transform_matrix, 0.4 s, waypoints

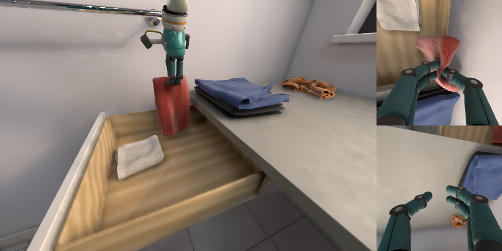R 431 -196 1015, 23 -1 -97, 71 69 16, 27, tips 0 -23 145, 12 21 147, -12 21 147. L 602 185 887, 30 22 -93, 76 54 37, 0, tips 0 11 144, 12 -6 146, -12 -7 146. Base. Head 14 32. Camera 189 22 979, 83 21 -52, 25 -97 0
right matrix: -0.671 0.705 0.228 0.431 0.722 0.691 -0.012 -0.196 -0.165 0.157 -0.974 1.015; gripper: 0.027; thumb: 0.000 -0.023 0.145; index: 0.012 0.021 0.147; middle: -0.012 0.021 0.147
left matrix: -0.579 0.758 0.301 0.602 0.815 0.536 0.220 0.185 0.006 0.373 -0.928 0.887; gripper: 0.000; thumb: 0.000 0.011 0.144; index: 0.012 -0.006 0.146; middle: -0.012 -0.007 0.146
base: 0.000 0.000 0.000
head: 0.250 0.550

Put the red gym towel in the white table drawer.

right matrix: -0.671 0.705 0.228 0.431 0.722 0.691 -0.012 -0.197 -0.166 0.157 -0.974 1.015; thumb: 0.000 -0.023 0.146
left matrix: -0.573 0.742 0.347 0.610 0.819 0.515 0.253 0.187 0.009 0.429 -0.903 0.877; thumb: 0.000 -0.018 0.126; index: 0.012 0.017 0.133; middle: -0.012 0.016 0.133
head: 0.252 0.549
